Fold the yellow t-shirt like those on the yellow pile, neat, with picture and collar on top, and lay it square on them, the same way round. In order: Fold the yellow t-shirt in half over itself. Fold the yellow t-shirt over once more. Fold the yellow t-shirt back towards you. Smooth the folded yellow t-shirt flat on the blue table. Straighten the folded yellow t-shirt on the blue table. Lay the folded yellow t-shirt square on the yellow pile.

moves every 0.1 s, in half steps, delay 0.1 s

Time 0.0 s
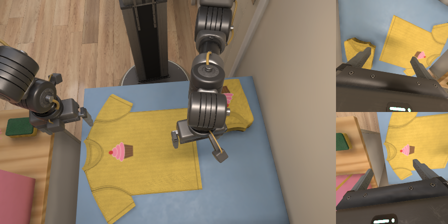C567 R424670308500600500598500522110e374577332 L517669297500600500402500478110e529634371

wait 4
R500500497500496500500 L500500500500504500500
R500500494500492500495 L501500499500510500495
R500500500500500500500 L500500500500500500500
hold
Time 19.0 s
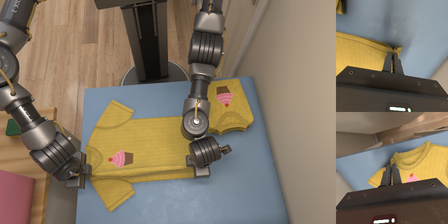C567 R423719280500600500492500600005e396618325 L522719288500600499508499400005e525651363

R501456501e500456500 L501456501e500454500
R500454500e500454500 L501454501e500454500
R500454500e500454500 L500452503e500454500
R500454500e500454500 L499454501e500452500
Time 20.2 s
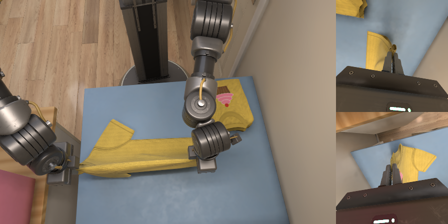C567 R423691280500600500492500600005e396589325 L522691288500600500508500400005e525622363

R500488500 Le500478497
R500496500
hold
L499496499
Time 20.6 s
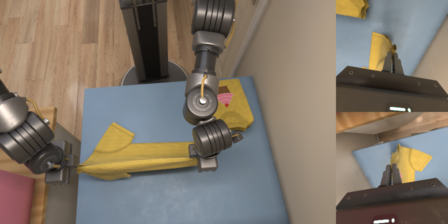C567 R423689280500600500492500600005e397586325 L522689289500600500508500400005e525617363

hold
hold
hold
hold
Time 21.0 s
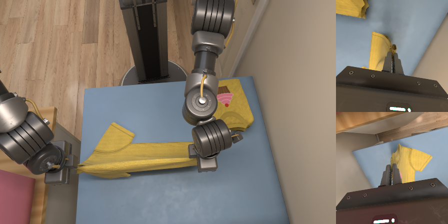C567 R423689280500600500492500600005e397586325 L522689289500600500508500400005e525617363

hold
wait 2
R500486500497500500500 L501488499
R501472499494500500500 L502474496497498500500
R502456496492500500500 L502456493492498500500
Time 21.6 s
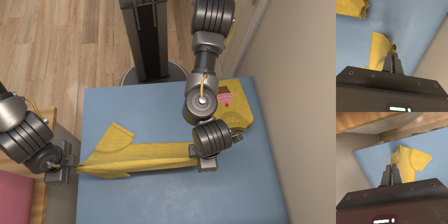C567 R423688280500600499492501600005e396585325 L522688288500600500508500400005e525617363

R502446493489500500500 L500446492489500500500
R500438489486500500500 L500438489486500500500
R502434484484500498500 L502434484484500498500
R502434482484500498500 L503436483484500498500
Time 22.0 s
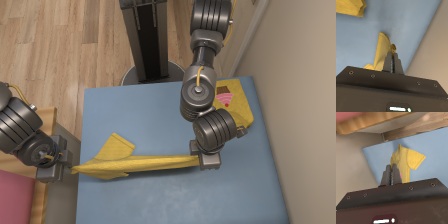C567 R423677278500600491492509599005e390578326 L522677286500600491508491401005e524621365

R503434477484500498500 L505434479484500498500
R503436477482500498500 L503436477483500497500
R502438476482500498500e480458508 L503438475482500498500
R502438473482500498500 L502440473482500498500
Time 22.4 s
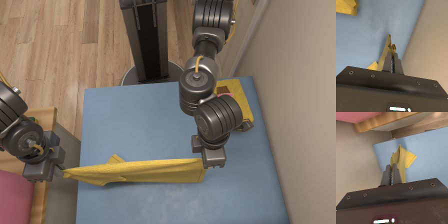C567 R424664274501598479492521597005e385571327 L523664282502598480508480402005e526622366

R502438470482500498500 L505438470480500500500
R504440466479500498500 L504440466479500498500
R505444465479500498500 L507444463479500498500
R505446462479500498500 L504448460479500498500
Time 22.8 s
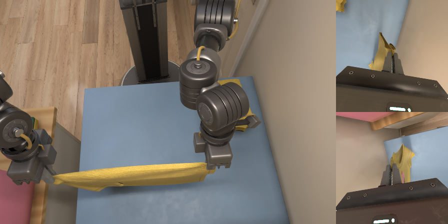C567 R424651267503593465492535593005e381563330 L523651275502594465508465407005e527620364

R504452463479500498500 L504452463480500497500
R501460469482500498500 L504462469483498497500
R501472477487500498500 L503472477487500498500
R502486487 L502484487492500500500
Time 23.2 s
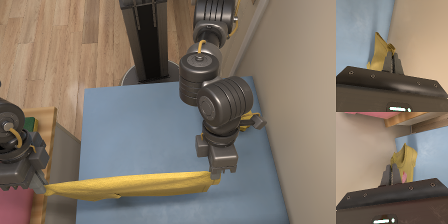C567 R425643261504589454493546588005e379560331 L524643268504589455508455411005e526618363

hold
hold
hold
hold
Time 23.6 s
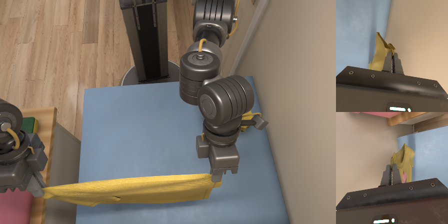C567 R425643260504588453493547588005e379560331 L524643268504588453507453412005e526618363

R499498501
hold
hold
hold
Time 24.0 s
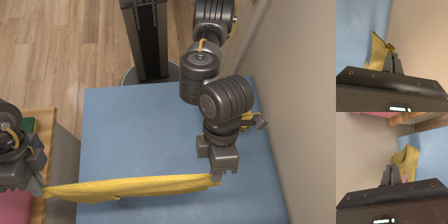C567 R425642260504588453493547588005e379560331 L524643268504588453507453412005e526618363

hold
hold
hold
hold
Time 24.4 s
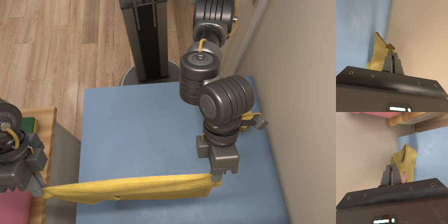C567 R425642260504588453493547588005e379560331 L524643268504588453507453412005e526618363

hold
hold
hold
hold
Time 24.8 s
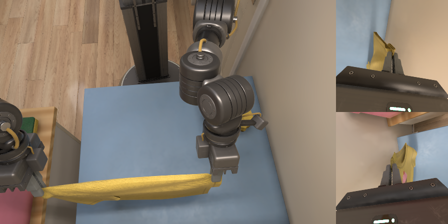C567 R425642260504588453493547588005e379560331 L524643268504588453507453412005e526618363

hold
hold
hold
hold
hold
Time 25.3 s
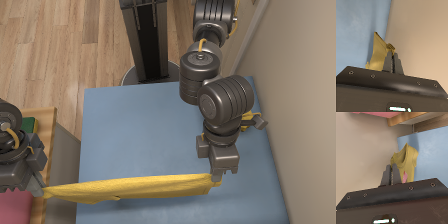C567 R425642260504588453493547588005e379560331 L524643268504588453507453412005e526618363

hold
hold
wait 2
R500508508499500501500 L498508507
R500516514497500500500 L500516514497500500500
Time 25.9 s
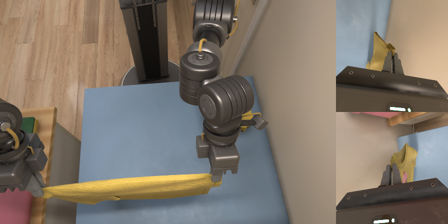C567 R425642260504588453493547588005e379560331 L524643268504588453507453412005e526618363

R498528524494500500500 L498528524
R496532531494500500500 L498532532494500500500e515556533
R495538544494500500500 L495536544494500500500
R495536552493500498500e471514511 L497538552493500498500
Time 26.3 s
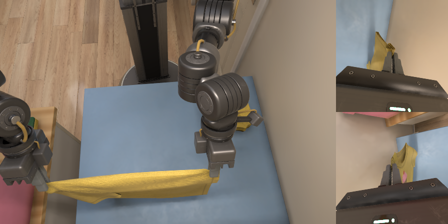C567 R424647264504587451493549587005e376563331 L523647272504587451507451413005e527625367

R494536558493500498500 L496536556493500498500
R494534561493500498500 L494536561494500500500
R496534559494500500500 L493534559494500500500
R494536558494500500500 L496536556494500500500
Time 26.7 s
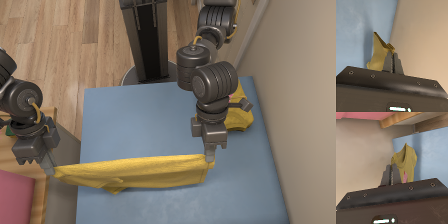C567 R424654275504585447493553584005e370566334 L522654283504585447507447415005e533638376

R494540555494500500500 L496540556494500500500
R496542554494500500500 L496542554494500500500
R496544554e491528505 L496544554
R495544552496500498500e489526503 L496544551496500498500
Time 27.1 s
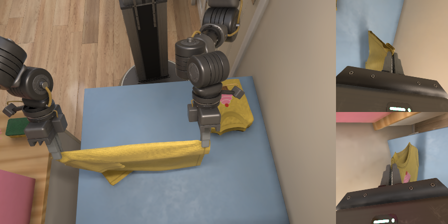C567 R423662285504582443493557582005e367571335 L521662294504583444507444418005e539648386

R493544551496500498500 L496544551496500498500
R495546552494500500500 L496546551496500498500
R495546549 L496548551497500500500
R496546548497500500500e483558517 L496548548496500501500
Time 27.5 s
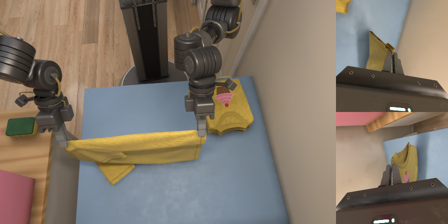C567 R422672297505580441494560580005e365580336 L521672305505581441506441420005e543656399

R496542542497500500500 L495544544
R495538538497500500500 L495536538497500500500
R498530530 L497528528
R498522521497500500500 L500522520499500499500
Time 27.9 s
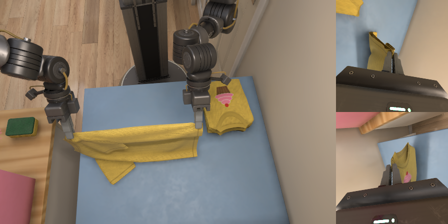C567 R421679304505579439494561579005e362587339 L520679313504580440507439421005e542661407

R500512511 L503514511
hold
hold
hold
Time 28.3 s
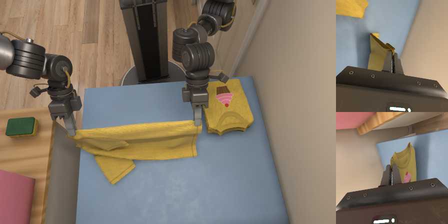C567 R421683307505579438494562578005e361590340 L520682315505579439506439421005e541662411

L500500500
hold
hold
hold
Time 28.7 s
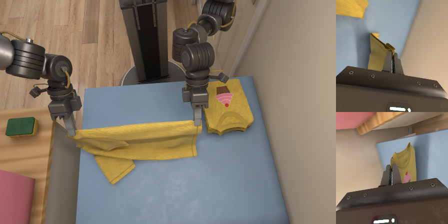C567 R421683307505579438494562578005e361590340 L520682315505579439506439421005e541662411

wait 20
R500506508 L498506507
R500512517 L498512516
R498520527 L498520527497500500500
R498524532497500500500e480534519 L498524532
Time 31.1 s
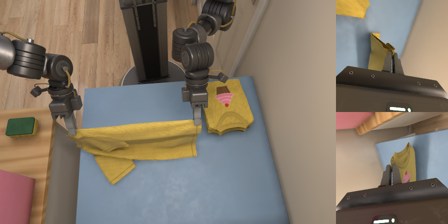C567 R421684309505579438494562578005e361591340 L520684317505579439506439421005e541663412

R496532542496500498500e472546532 L496532542497498500500
R496538548496500498500e468554539 L496536548497498500500
R496540551e474556539 L495538549496500498500
R498536547496498498500e485556534 L495536547496500498500
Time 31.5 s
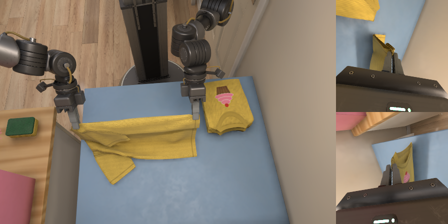C567 R420690316505578437494563577005e357599345 L519690324505578438507438422005e541666422

R498534544494498500500e499558525 L496536545496500498500
R495534541494500500500e517564520 L498536544496500501500
R495536541e526576525 L496538545496500501500
R495540544494500500500e525586535 L496542545
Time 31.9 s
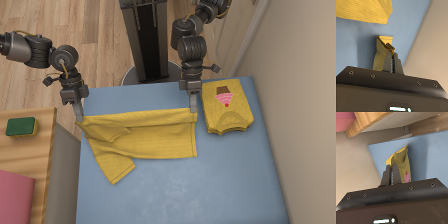C567 R420697325505576436494565576005e356611351 L518697333505576436506435424005e541669434

R495546544494500500500e519592549 L495546547496500498500
R495546544494500500500e511586561 L496546545
R495548541494500500500e503578567 L496546545496500498500
R496548542494500500500e501568571 L496548545496500501500
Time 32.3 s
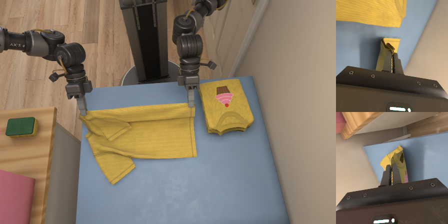C567 R419706334505575434494566574005e360627360 L517706342506575434506434426005e542669446

R496548542e500560572 L496550545496500501500
R496548542496500498500e498552574 L496548545497500500500
R496550542496500498500e497548572 L498548544496500498500
R495550544496500498500e498544574 L495550544
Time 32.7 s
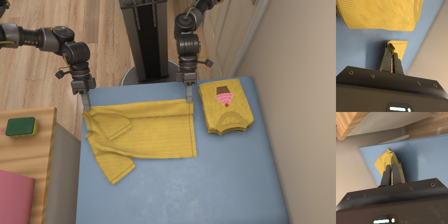C567 R418717344506573431494569572005e360641377 L517716352506573432507432427005e544669458

R495546541497500500500e501538571 L495548541497502500500
R496542537497500500500e501530562 L496542537497500500500
R498534530497500500500e503524550 L499534531
R499526523e503518538 L499526523
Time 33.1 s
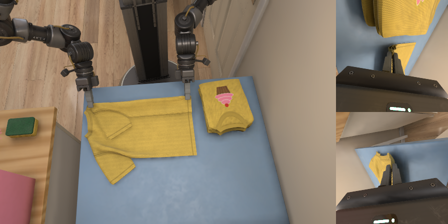C567 R417725350506571430494570571005e360647387 L516724359506571430506430429005e545668462

R498516516e502510526 L500518514
R498508507
hold
L500500500
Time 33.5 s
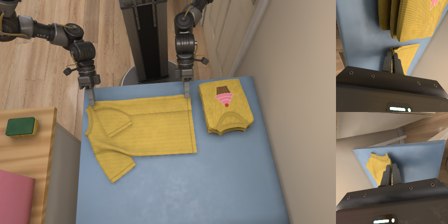C567 R417728354506571429494571570005e360649392 L516728362506571430506430429005e545667464

hold
hold
R500500500500500500512 L500500500500500500513
R500498500 L500498500
hold
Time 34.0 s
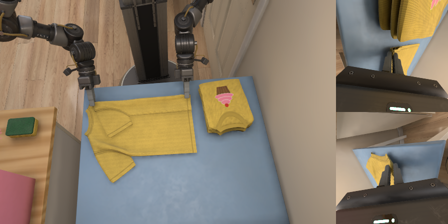C567 R417729354506571430494571570016e360649392 L516728362506571430506430429011e545667464

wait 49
R501498501 L501498501
R500494508 L500494508
R498490516e495504521 L500490517
R498484524e489504535 L498484524
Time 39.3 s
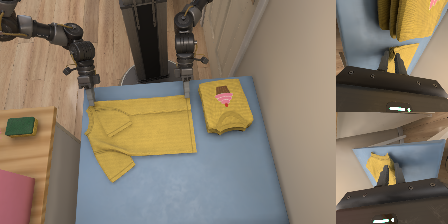C567 R417728354506571430494571570017e360649393 L516728363506571430506430429018e545667465

R498480527e488504542 L498480527
R497476528e488502545 L497476528
R495476527500500500503e486502546 L498476527500500500503
R498478524e489500541 L497478523
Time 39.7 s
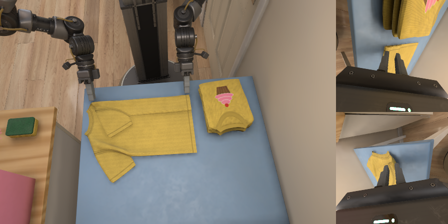C567 R417724359506571430494571571017e358650400 L515724368506571430506430429018e546666469

R498480518e492500532 L500480517
R500486511 L500486511
hold
hold
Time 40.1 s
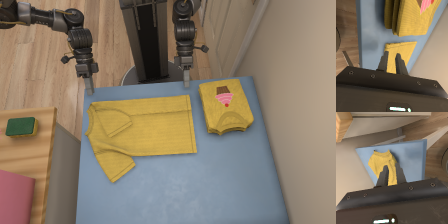C567 R416720363506571430494570571020e356649407 L515720371506571430506430429021e546665473

hold
hold
hold
R502492490500500500503e498498504 L499494493
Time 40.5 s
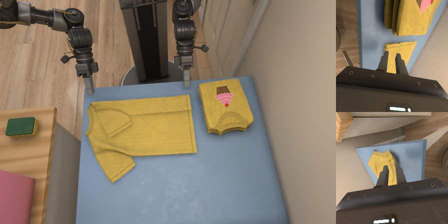C567 R416720363506571430494571571020e356649407 L515720371506571430506430429021e546665473

R505484479503500500505e493494507 L500488483503500500504
R507476463507500502500e490492507 L503480472506500500500
R510470452510500502503e490490490 L505476465508500500506
R516468438511500500500 L504472455510500502500
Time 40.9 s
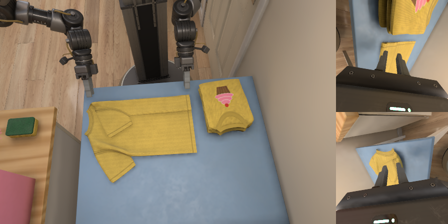C567 R417717358505573432494568573028e355649408 L515717368506573432506432427027e545666471

R520468428514500500500 L504472446513500502500
R523474426517500500500 L504476444516500502500
R524478430518500502500 L504480446518500502500
R521482441516500502504 L505484453516500502504
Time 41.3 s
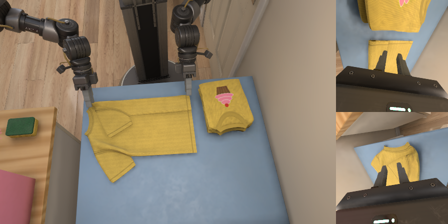C567 R421711345505579439494561579028e353645398 L516712358505579439507438421027e541668461

R518484452514500500500 L505486462513500502500
R516488462511498500500e496496496 L504490469511500500500
R516490465511498500500e516524523 L503490472511500500500
R518492466511498500500e547556546 L502490470511500500500
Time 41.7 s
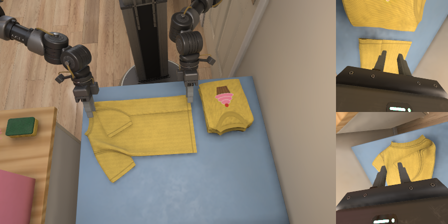C567 R425708334504585447493553584032e353643391 L517709349504585447507447416031e538669446

R515492461513500502500e582578554 L502490468511500500500
R514494459514500503500e616590549 L502490465513500502503
R514494456514500503500e638582526 L505490465513500502500
R517492448516500502503e668572500 L505490459516500502500
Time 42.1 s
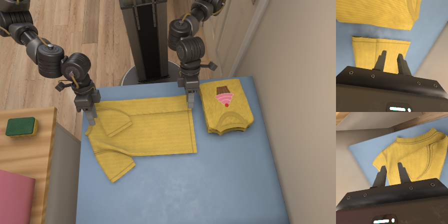C567 R427707327504588454493547588032e366655399 L517708344504588453508453412031e537669437

R520490437518500502500e707558474 L504490452518500502500
R526492428520500503500e722530451 L504490444521500502500
R533494424523500503500e697500425 L507492438523500503500
R533492430523498503500e632480421 L507492444521500502500
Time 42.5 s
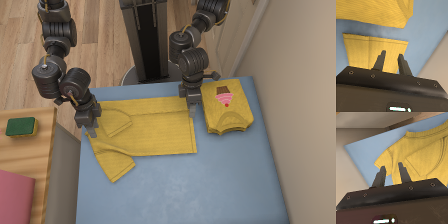C567 R431705315503594465493535593035e402666395 L518706334503593464508464407034e538666421

R522492454514498503500e568478446 L502492465e492482457
L500496489506500500500e509496492
Le514506512
R499494499499500501500 L501496501
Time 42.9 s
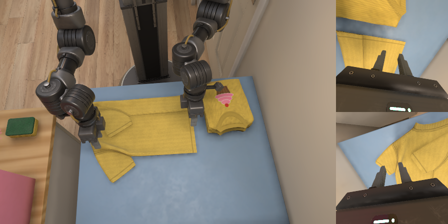C567 R435705307502596473492527596035e419663385 L518705328502596473508472404034e536663412

R511494471508500500500 L502496479507500502500e495492480
R523494437518500502500e521468430 L505496451518500502500
R532494414524500502500 L507494432525500503500
R532496414525500503500 L506494428528500503503
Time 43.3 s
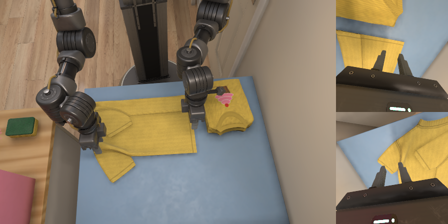C567 R438704300502598480492520598035e421660378 L519704322502598480509480402034e536661408

R527494424523500503500 L504494441524502502500
R524494435520500503500 L503492451521500502500
R518496452516500502500 L504496463516500502500
R512496464511500500500 L503496472513500502500
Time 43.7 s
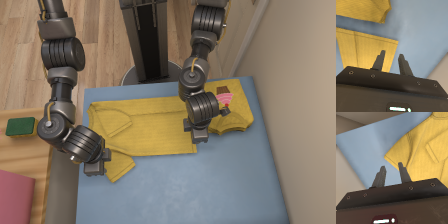C567 R442703286500600496492504600035e420647357 L520703311500600496509496400037e529650389

R508498479 L502500484
hold
hold
hold
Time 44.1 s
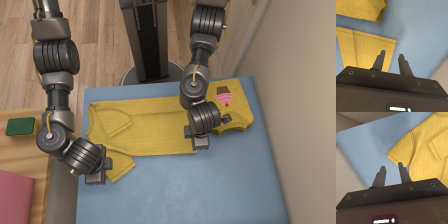C567 R444703282500600500492500600035e420639349 L520703308500600501508501400037e527644383

L501498501
R501504499 L501504499e506506503
R501516499e501516501 L501516499e506518503
R500532500e501532501 L500532500e501534501
